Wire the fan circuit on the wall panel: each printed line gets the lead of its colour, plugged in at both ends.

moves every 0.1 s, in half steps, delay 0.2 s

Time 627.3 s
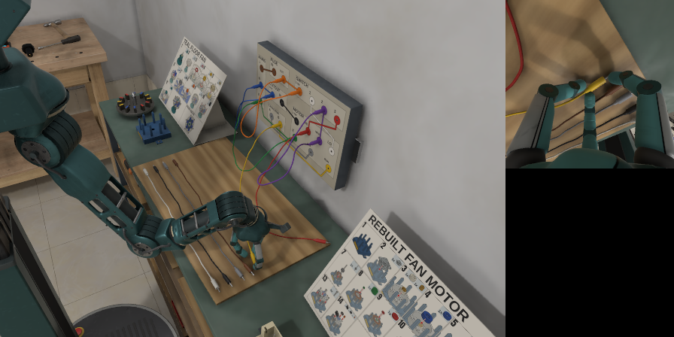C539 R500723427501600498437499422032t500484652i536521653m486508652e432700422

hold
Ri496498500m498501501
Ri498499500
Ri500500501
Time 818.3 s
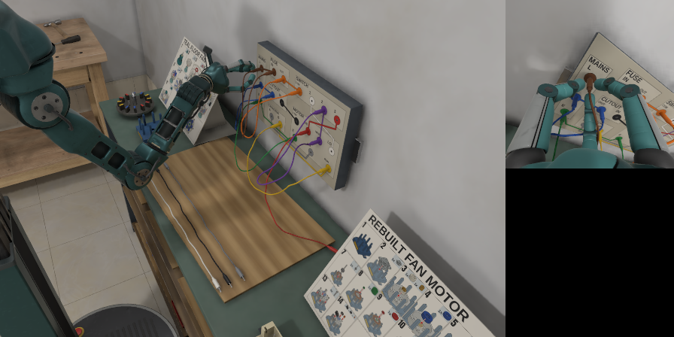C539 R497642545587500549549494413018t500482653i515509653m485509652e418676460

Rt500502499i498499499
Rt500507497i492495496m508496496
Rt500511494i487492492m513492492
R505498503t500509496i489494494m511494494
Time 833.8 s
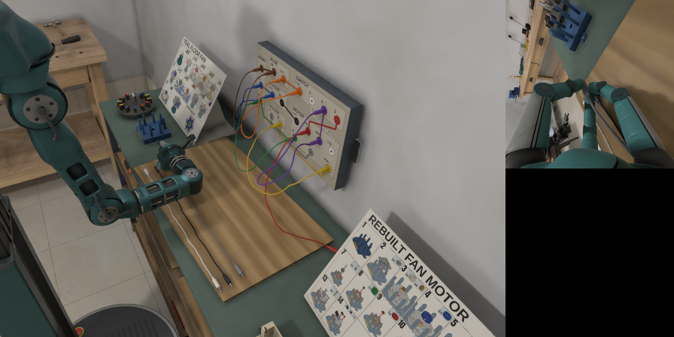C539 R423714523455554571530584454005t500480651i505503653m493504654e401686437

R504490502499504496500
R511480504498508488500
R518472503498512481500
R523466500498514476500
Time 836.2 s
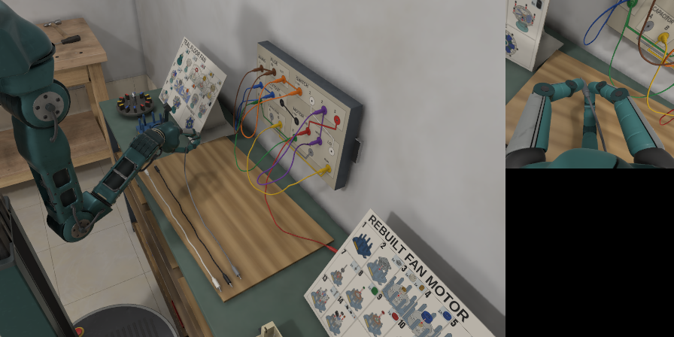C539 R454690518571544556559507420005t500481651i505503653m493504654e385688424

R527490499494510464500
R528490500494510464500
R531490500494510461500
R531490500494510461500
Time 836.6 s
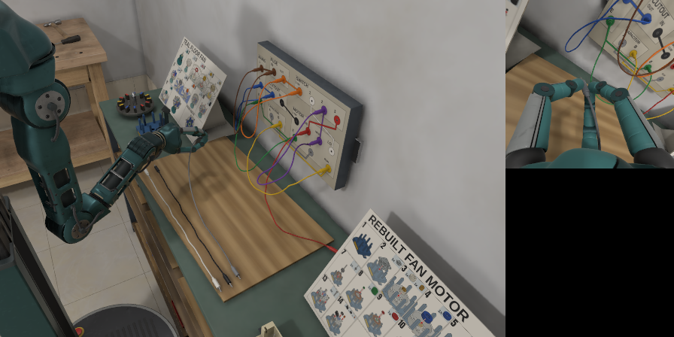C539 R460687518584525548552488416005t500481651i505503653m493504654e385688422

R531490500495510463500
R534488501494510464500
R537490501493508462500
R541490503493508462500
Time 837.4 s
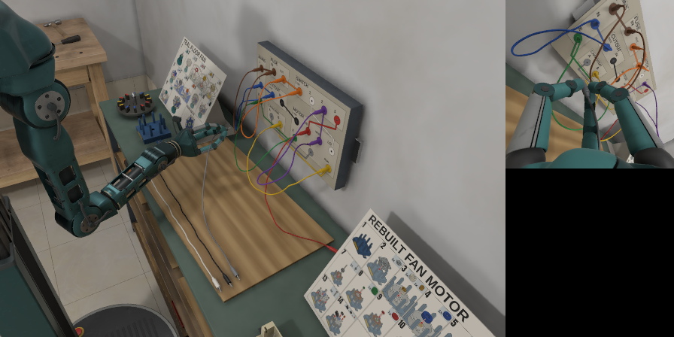C539 R476681518591480535524457413005t500481651i505503653m493504654e389688428

R592478528t500506498i489493493m514492492
R580484528500500500500t500507497i487493492m515491491
R560488526t500508497i486492491m517490490
R541492518t500507497m516491490
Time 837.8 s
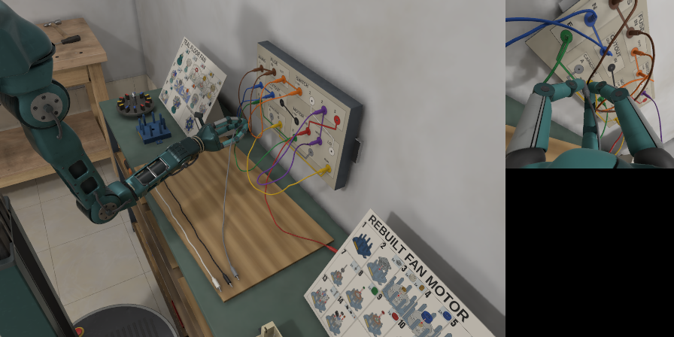C539 R495677522591475534520454413005t500481651i505503653m493504654e398687438

R519496511t500506498i488493493m514492492
R505500503t500505498i489494493
hold
R500500500
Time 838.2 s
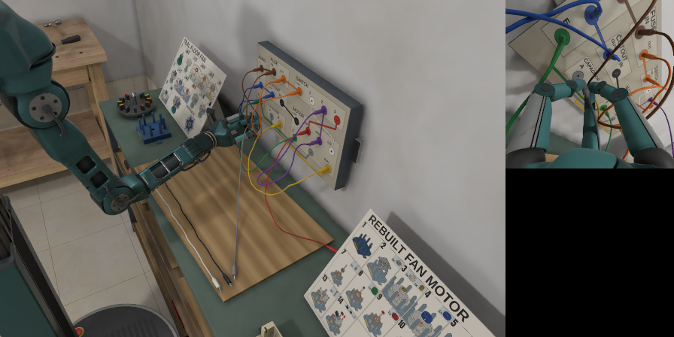C539 R502675525591474534520455413005t500481652i505503653m493504654e406684444

hold
hold
hold
hold
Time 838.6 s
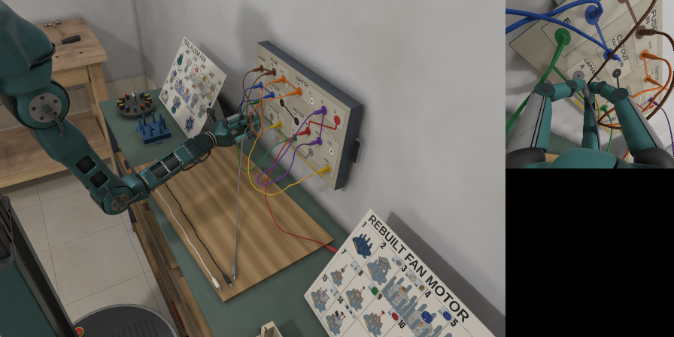C539 R502675525591475534520454413005t500481652i505503653m493504654e406684445

hold
hold
hold
hold
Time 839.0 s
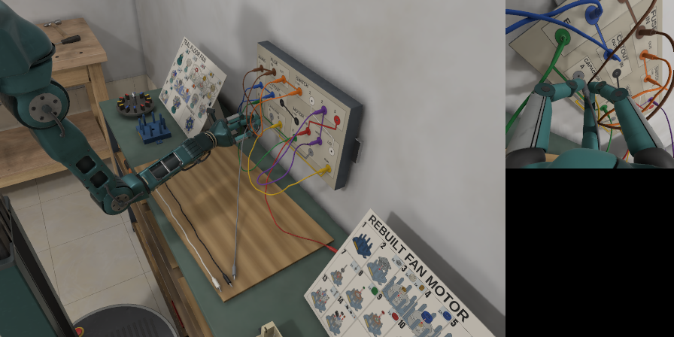C539 R502675525591475534520454413005t500481652i505503653m493504654e406684445

hold
hold
hold
hold
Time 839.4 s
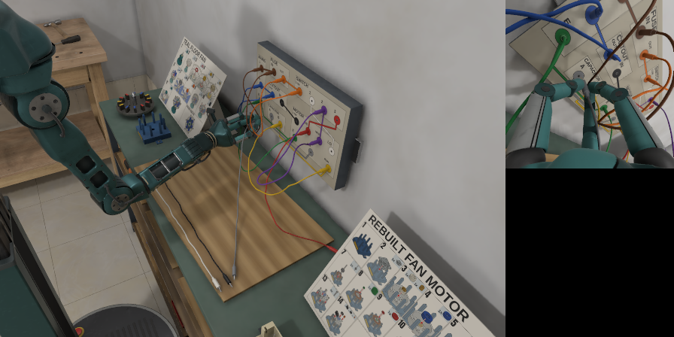C539 R502675525591475534520454413005t500481652i505503653m493504654e406684445

R503500503498502501500
R507500505497506505500
R510500510496510508500
R512500508496514508500
R512500508495512507500
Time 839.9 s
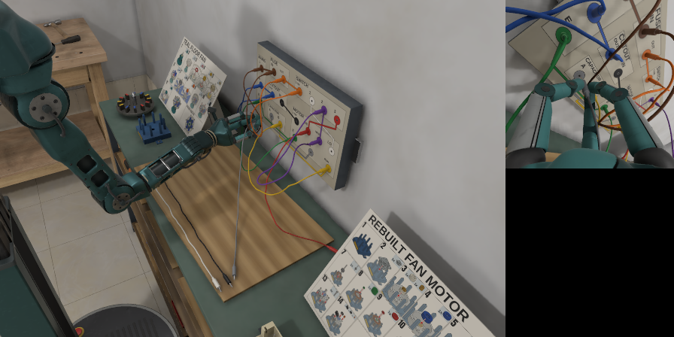C539 R503676526592477532519454413005t500481652i505503653m493504654e406684445

R511498507495510507500
R511498507
R512498506
R513502503
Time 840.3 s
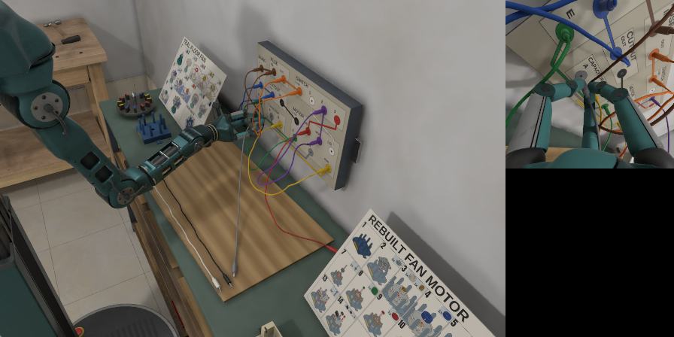C539 R505675527595483525514452413005t500481652i505503653m493504654e408683449

R514502501
R511500504
R508498507
R505500506
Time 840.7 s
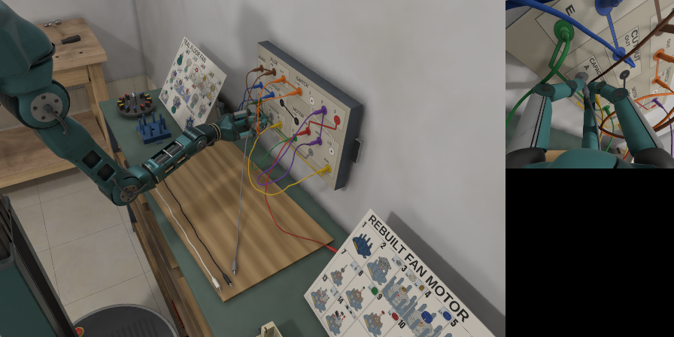C539 R508676528595483525514452413005t500481652i505503653m493504654e410682451

Rt500506498i488493493
R504500502t500507497i487492492m516491490
Rt500508497i485492491m517490489
Rt500508496i485491490m518490488
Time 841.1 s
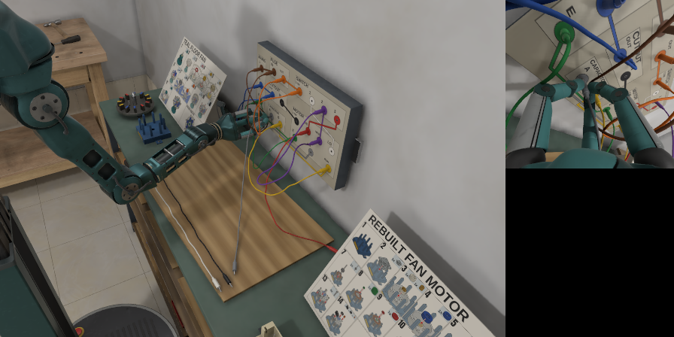C539 R509676529595483525514452414004t500482651i504503653m493504654e411681451

hold
hold
R508498504t500515493i477487482m526485480
R512498506t500523487i468481470m535480468
R516498507t500523487m536479468
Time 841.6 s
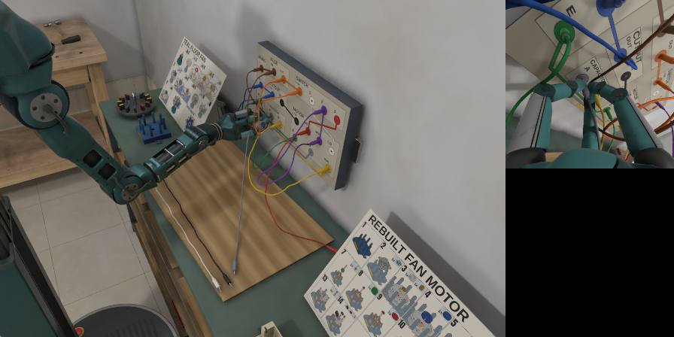C539 R509676529595483525514452414004t500482651i504502653m493504654e411681451

R519498508i468481470m536479467
R520498509
R522500511
R524500511
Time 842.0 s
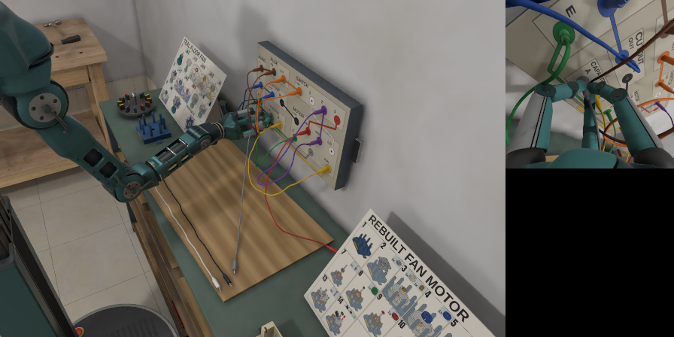C539 R510675530595483525514452414002t500484650i503502652m493504654e412681453

R529500513
R529500513
R526502510
R520510502500502503500
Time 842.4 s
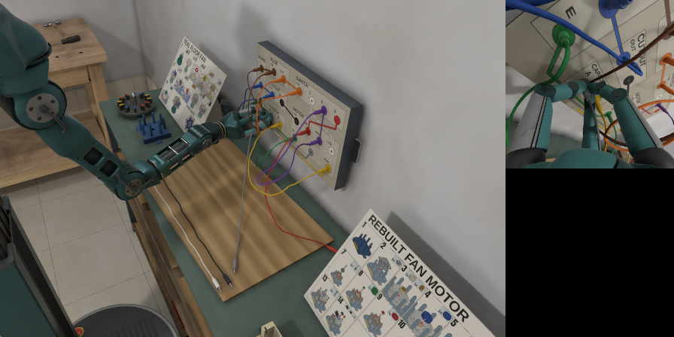C539 R512675531595482525514452414000t500485649i502501651m494503654e414680454

hold
Rt500514492
hold
hold
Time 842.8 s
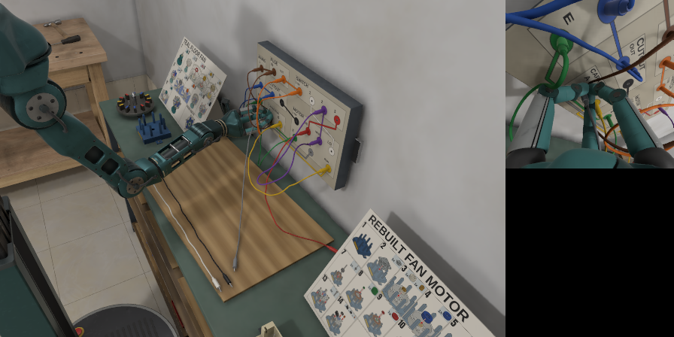C539 R512674532595482525514452413000t500490647i501501651m494504653e415679455

hold
Rt500494505i499499501m507496499
R514512499
R507512497t500496504
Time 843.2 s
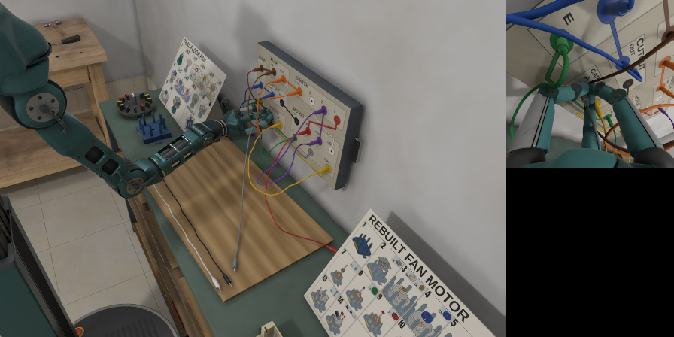C539 R512674532595482525514452413000t500490647i502501651m493504654e415679455

R503512495t500500502
R501512494t500506498i486492492m518490489
Rt500516491i474485479m531482476
R502510493t500525484i465480466m541477462
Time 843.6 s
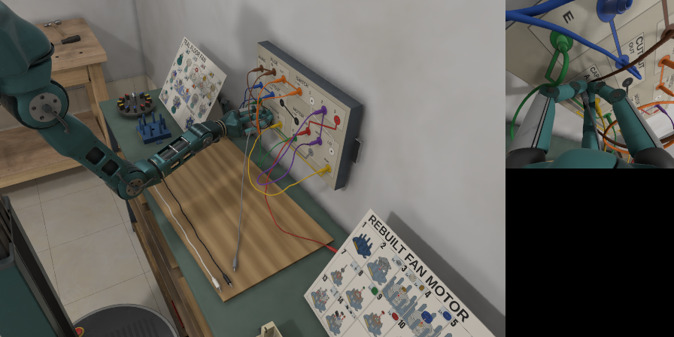C539 R512674531595482525513452413002t500486652i504502654m492505656e414680454

hold
Ri467481468
hold
hold
hold
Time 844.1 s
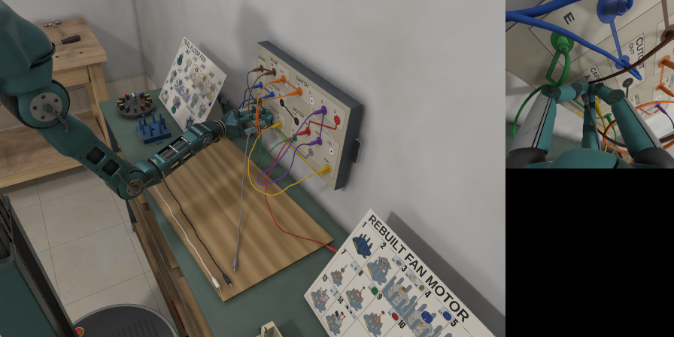C539 R512674531595482525513452413000t500489650i501500652m492504656e414680454

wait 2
Rt500519488i472484474m536479468
Rt500509495i489493489m519489484
Rt500497500i508504498m499500494
Rt500494502i513508500m493504496
Rt500494502m493504498
Rt500496502i510506503m493504500
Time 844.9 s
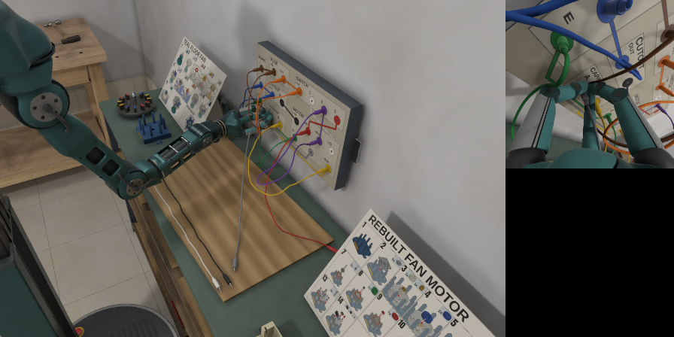C539 R512674531595482525513452413002t500487651i504502650m491505653e414680454

R503510497t500498501i507504502
Ri502501501m496502500
hold
R500502497m498501501
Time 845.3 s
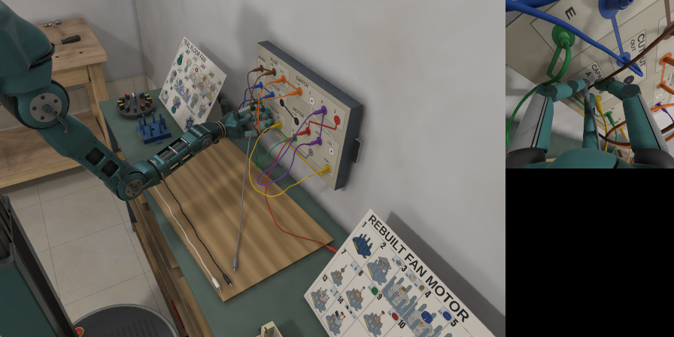C539 R512675531595483525514452413019t500482653i516509653m485509652e413680454

R496502495t500501500
R491502492m500500501
R487502490
R486500489t500503499m501500501
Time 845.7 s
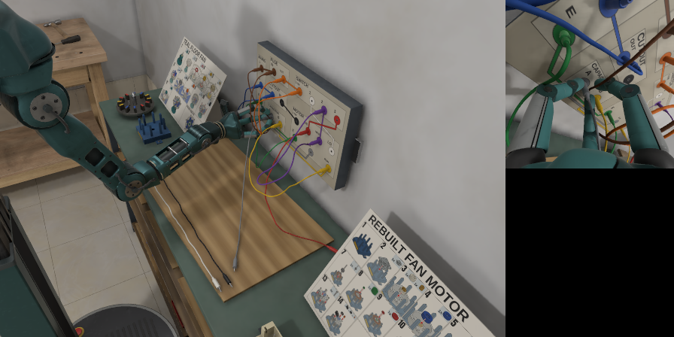C539 R511676530596483524514452413021t500481654i515509653m483510652e413680453

R488500492
Rt500503498m501499500
Rt500504498
R502500499
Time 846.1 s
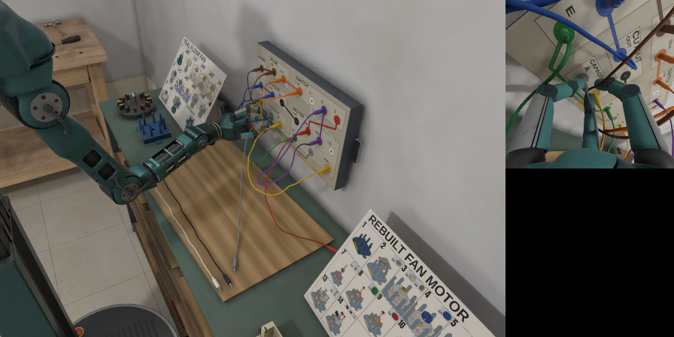C539 R508676529596483524514452413020t500481653i515509653m484509653e411682451

hold
hold
Rt500504499
hold
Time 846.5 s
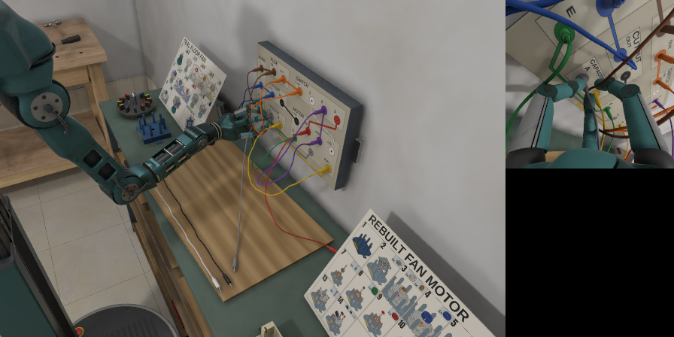C539 R508676529596483524514452413019t500482653i515509653m484509653e411682451

hold
Rt500504498
hold
R495498494
R486498489
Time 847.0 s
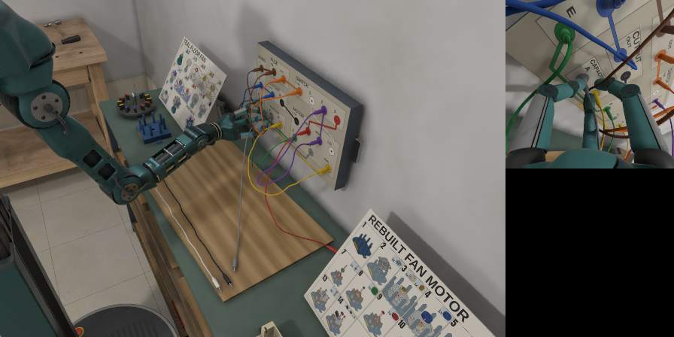C539 R508676529596483525514452413019t500483653i515509653m484509653e411682451

R471500480
R459500474
R452502472t500501500
R450504471t500498501
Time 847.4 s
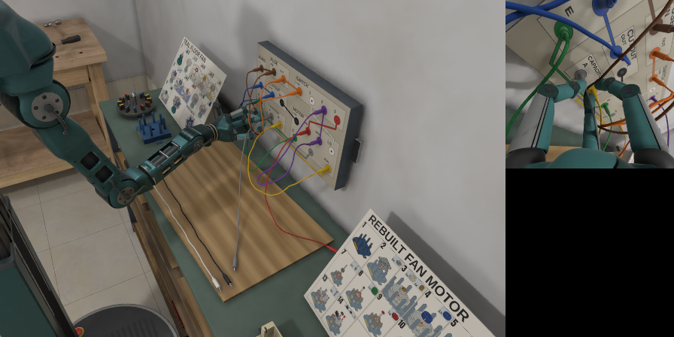C539 R504676526596483524514452413016t500486651i515509653m485509653e408683449

R457506476
R469506481t500497501m501499500
R484504490
R493502495
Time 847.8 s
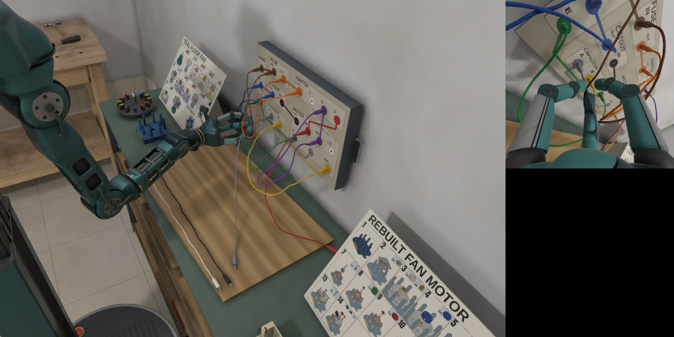C539 R495677521596483524514452413017t500485652i515509653m485509653e400686442

hold
hold
Rm500500499
hold
